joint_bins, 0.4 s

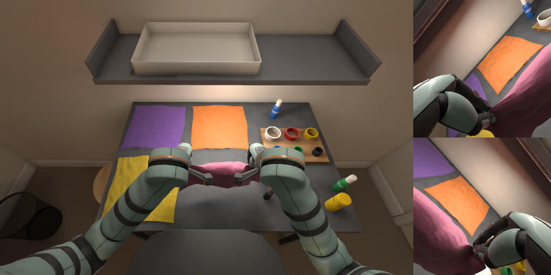R joints 7 13 -29 136 37 -127 76, 350 -132 188, 0 0 -100, 100 -2 0, 0, tips 14 41 101, 17 50 106, 2 43 103. L joints 16 10 -41 129 37 -132 90, 351 56 188, 0 -1 -100, -100 2 0, 0, tips 15 -30 104, 18 -41 105, 4 -39 104. Torso joints 312. Base. Head 0 52. Camera 97 0 691, 57 0 -82, 0 -100 0

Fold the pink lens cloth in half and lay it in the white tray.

137 129 127 131 144 110 142 0 128 128 128 128 128 128 128 128 128 128 121 135 133 135 114 128 0 128 128 128 128 128 128 128 128 128 128 128 128 128 128 128
